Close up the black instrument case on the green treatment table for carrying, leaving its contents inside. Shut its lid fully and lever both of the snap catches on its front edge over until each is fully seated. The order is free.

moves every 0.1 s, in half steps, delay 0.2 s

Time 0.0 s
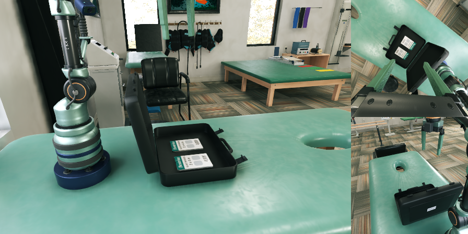C522 R497504414508600501421507438080

hold
R481506505502528500500
R451516511506572499500
R427524515510602498500
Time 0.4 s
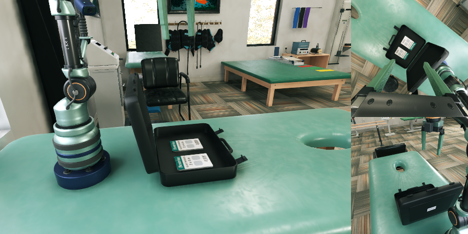C522 R497504414508600501420507440080

R418530517510610499500
R414534520512610499500
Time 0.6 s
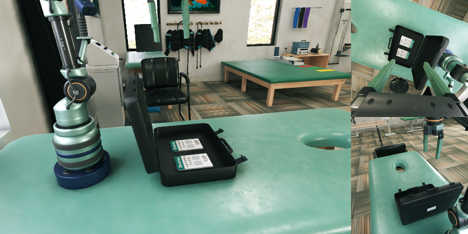C522 R491506415509600501405509469080

R416538520513606501500
R420546519513606501500
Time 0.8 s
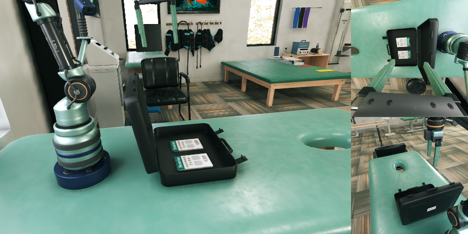C522 R481510417510599502401510510080

R426554519515606502500
R440558515515606502500
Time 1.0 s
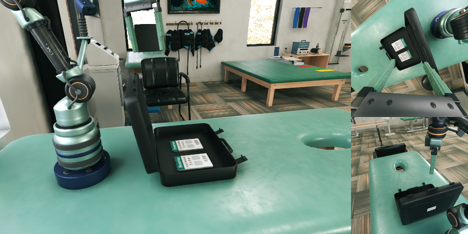C522 R472514419512599503413509548080

R458560513516608504500
R477548508513588503500
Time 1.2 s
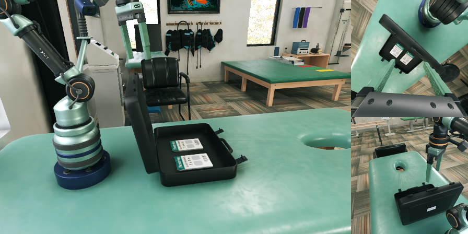C522 R465521421513599504437505578080

R491522504507546502500
R497504503
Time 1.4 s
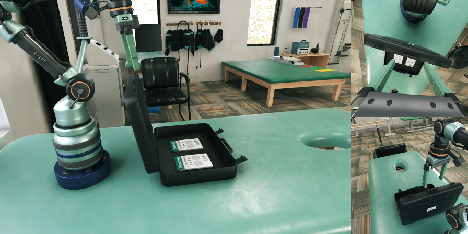C522 R461527422514599505471499596080

hold
hold
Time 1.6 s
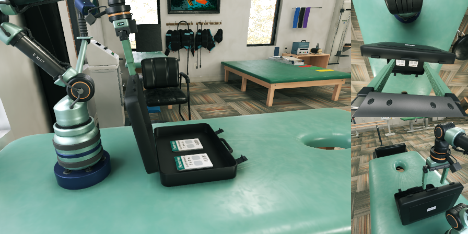C522 R461529422514599505483497599080

R503516503500502502500
R506532507
R505532505500500502500
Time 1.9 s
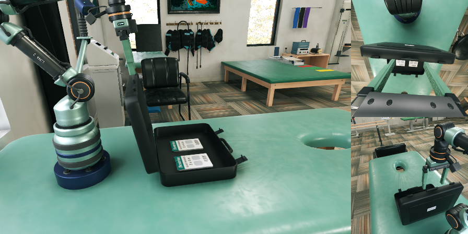C522 R461529422514599505483497598080

R505522503500500502475
R502512501
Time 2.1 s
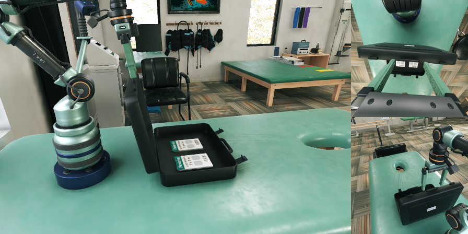C522 R461532423513599505484497599080

R500504500500500500500
R500502500
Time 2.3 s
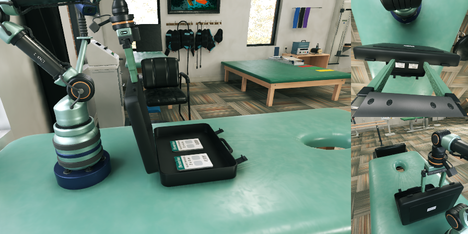C522 R462535423512599504484497599080

R500502500500500500492
hold
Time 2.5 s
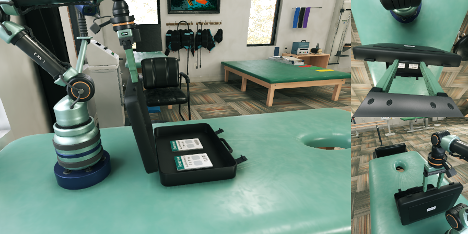C522 R462535423512599504484498599060

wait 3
R528498505
R556494510
R580496513
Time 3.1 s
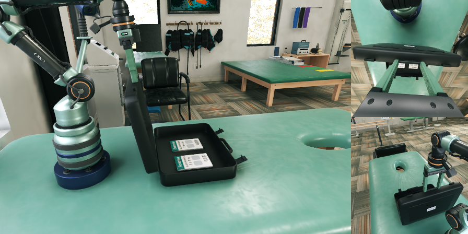C522 R462535423512599504484498599060

R593502515500498498500
R600510518
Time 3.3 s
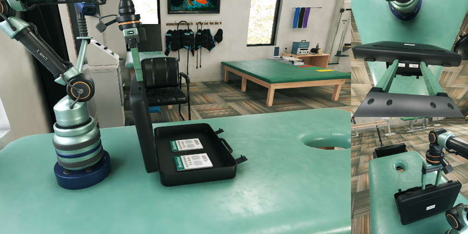C522 R468534424511599504485498599060

R602518517500498500500
R600528518499500502500
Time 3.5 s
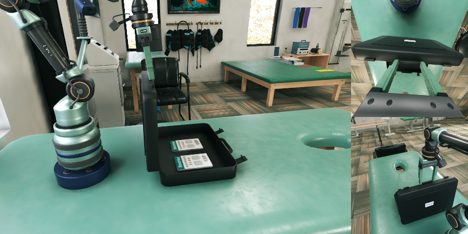C522 R477534425511599503484498599060

R600536518
R593544515499498502500
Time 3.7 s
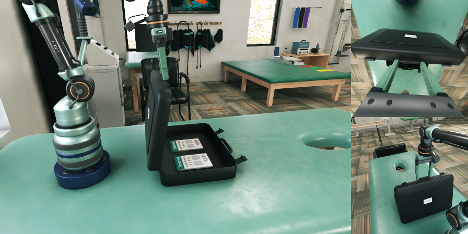C522 R488535427510599503484499599060

R589552516499498502500
R585560515499498504500
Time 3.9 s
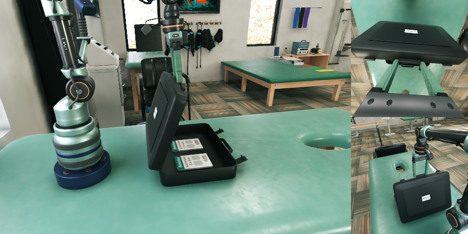C522 R499538429509600502485499599060

R580566514499498504500
R571572513499500504500
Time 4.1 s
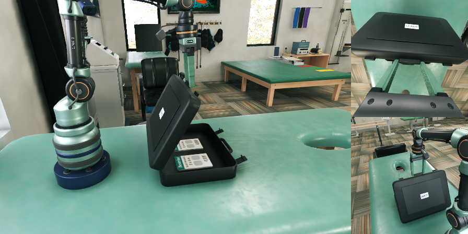C522 R509543430507600502485499599060

R567578512498500507500
R561584511498500509500
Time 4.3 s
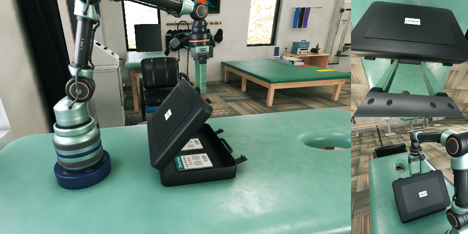C522 R517550432505600501484499599060

R554590509498500509500
R545594507498500509500
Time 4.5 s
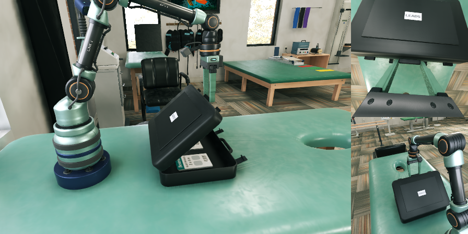C522 R525557433503600501485500599060

R539596507498500509500
R530594505498500509500
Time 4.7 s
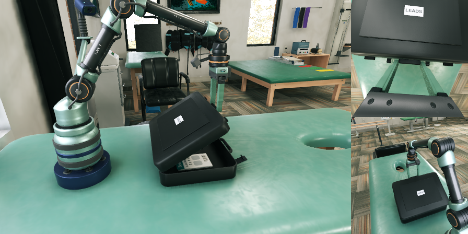C522 R531567434499600500484500599060

R520586505498502509500
R514574505498502509500
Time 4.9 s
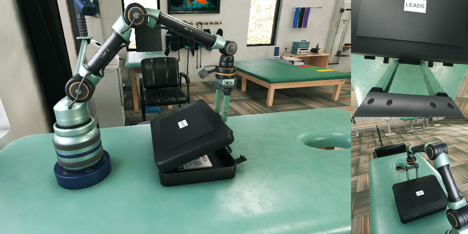C522 R536577435495600499484500599060

R507560504498502507500
R503542505
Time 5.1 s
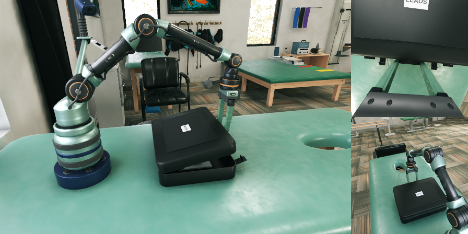C522 R538586435492600498484501599060

R501526506500500502520
hold
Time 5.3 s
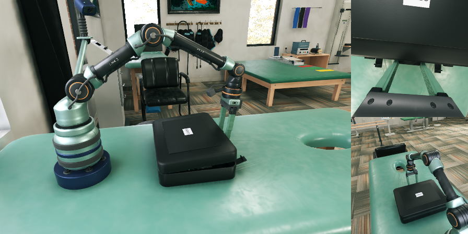C522 R539593435489599497484501599060

R500502506500500500500
hold
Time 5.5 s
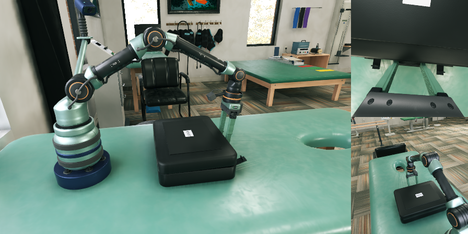C522 R539596435488599497484501599060

hold
hold
